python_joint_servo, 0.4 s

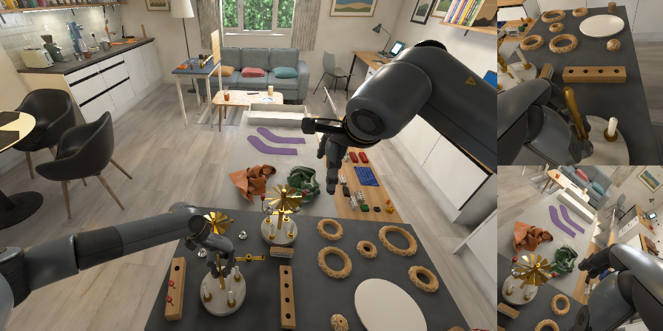R joints 66 57 -36 110 -121 96 -126, 537 -91 485, 0 0 -100, 100 0 0, 96, tips 17 -13 122, 29 106 123, 6 107 125, -18 107 121. L joints 32 58 -56 101 90 -56 -14, 447 153 119, -45 -6 -89, -51 84 20, 9, tips 16 -31 123, 24 -55 124, 6 -58 125, -13 -40 63. Torso joints 844. Base. Camera 134 15 792, 78 14 -62, 17 -98 0
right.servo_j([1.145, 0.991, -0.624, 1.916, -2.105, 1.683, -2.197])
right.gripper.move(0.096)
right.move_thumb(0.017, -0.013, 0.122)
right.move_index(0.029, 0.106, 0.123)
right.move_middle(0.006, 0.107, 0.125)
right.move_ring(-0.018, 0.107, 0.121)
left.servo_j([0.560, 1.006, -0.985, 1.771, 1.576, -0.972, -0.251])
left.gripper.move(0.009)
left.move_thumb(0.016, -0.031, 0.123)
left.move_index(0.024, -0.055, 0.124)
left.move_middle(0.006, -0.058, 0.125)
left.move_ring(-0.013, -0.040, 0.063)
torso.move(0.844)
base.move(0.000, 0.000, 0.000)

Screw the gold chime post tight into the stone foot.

right.servo_j([1.146, 0.990, -0.624, 1.916, -2.105, 1.685, -2.196])
left.servo_j([0.777, 0.772, -1.089, 1.505, 1.670, -1.425, -0.930])
left.gripper.move(0.000)
left.move_thumb(0.021, -0.064, 0.108)
left.move_index(0.023, -0.039, 0.117)
left.move_middle(0.006, -0.039, 0.115)
left.move_ring(-0.013, -0.040, 0.059)
